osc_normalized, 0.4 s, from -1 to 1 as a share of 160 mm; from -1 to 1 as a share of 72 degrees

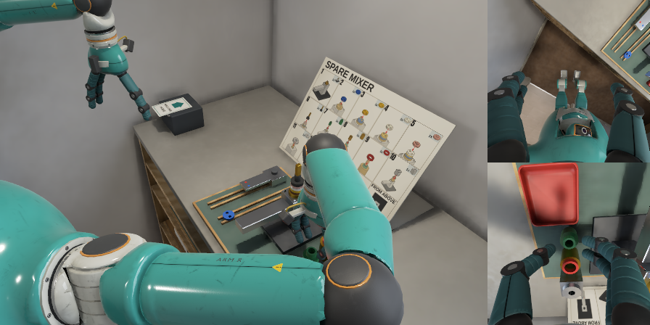R 412 -429 84, 0 0 -100, 55 83 0, 40, tips 0 -29 146, 12 28 147, -12 28 147. L 436 49 282, 0 0 -100, 0 -100 0, 126, tips 0 75 145, 12 -74 147, -12 -74 147. Base. Camera -107 -548 714, 69 37 -62, 45 -89 -3

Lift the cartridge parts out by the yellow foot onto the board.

[0.120, 0.096, 0.520, 0.000, 0.000, 0.000, 0.44, 0.000, -0.004, 0.004, 0.000, -0.006, -0.002, 0.000, -0.009, -0.004, 0.000, 0.000, 0.000, 0.000, 0.000, 0.000, -1.00, 0.000, 0.000, 0.000, 0.000, 0.000, 0.000, 0.000, 0.000, 0.000, 0.000, 0.000, 0.000]
